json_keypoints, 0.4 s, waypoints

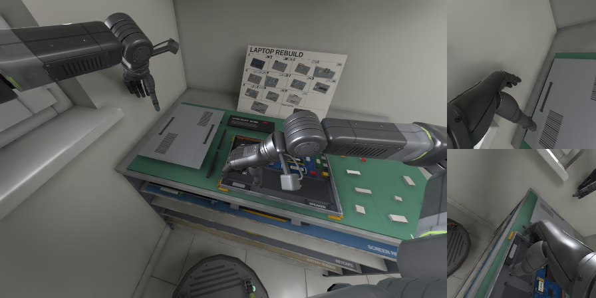R 351 -120 64, 0 0 -100, 44 90 0, 54, tips 15 0 124, 15 94 125, 6 43 73, -10 40 64, -22 40 57. L 657 132 173, 0 0 -100, -91 -42 0, 96, tips 15 12 123, 21 -106 124, 4 -106 125, -13 -107 122, -28 -104 102. Base. Head -11 41. Camera 135 -18 458, 65 -15 -75, -20 -98 2
{"right": {"points": [351.5, -120.4, 183.8, 335.2, -153.3, 63.8, 367.5, -87.2, 63.8], "thumb": [15.0, 0.0, 124.3], "index": [14.7, 93.8, 125.3], "middle": [6.0, 43.4, 73.3], "ring": [-9.9, 40.0, 64.1], "little": [-21.8, 39.7, 56.7]}, "left": {"points": [657.1, 132.1, 292.5, 604.0, 107.5, 172.7, 709.2, 156.5, 172.3], "thumb": [15.0, 12.0, 123.1], "index": [21.1, -105.7, 124.2], "middle": [4.0, -106.2, 125.3], "ring": [-12.5, -106.9, 121.5], "little": [-28.1, -104.4, 102.2]}, "base": [0.0, 0.0, 0.000], "head": [-0.199, 0.722]}

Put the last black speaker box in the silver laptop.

{"right": {"points": [351.4, -120.3, 183.5, 337.7, -148.0, 63.5, 364.9, -92.3, 63.6], "thumb": [57.0, 32.1, 118.4], "index": [19.3, 118.2, 116.3], "middle": [5.0, 57.6, 104.6], "ring": [-10.9, 43.9, 85.2], "little": [-21.5, 39.1, 65.8]}, "left": {"points": [657.1, 132.1, 292.5, 604.1, 107.3, 172.7, 709.2, 156.4, 172.2]}, "base": [-0.2, -0.1, 0.000]}
